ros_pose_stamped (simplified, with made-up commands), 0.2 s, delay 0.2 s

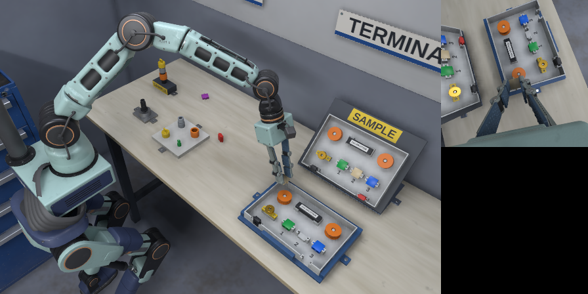R 428 -514 94, -3 -35 -94, -100 7 1, 26. Base. Camera -213 -900 905, 51 51 -69, 70 -71 -1
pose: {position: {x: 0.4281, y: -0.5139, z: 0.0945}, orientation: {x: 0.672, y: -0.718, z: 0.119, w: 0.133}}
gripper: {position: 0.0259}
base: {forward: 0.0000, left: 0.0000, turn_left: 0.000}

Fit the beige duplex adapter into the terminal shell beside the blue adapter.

pose: {position: {x: 0.3740, y: -0.5983, z: 0.0947}, orientation: {x: 0.684, y: -0.707, z: 0.124, w: 0.130}}
gripper: {position: 0.0000}
base: {forward: 0.0001, left: -0.0001, turn_left: 0.000}
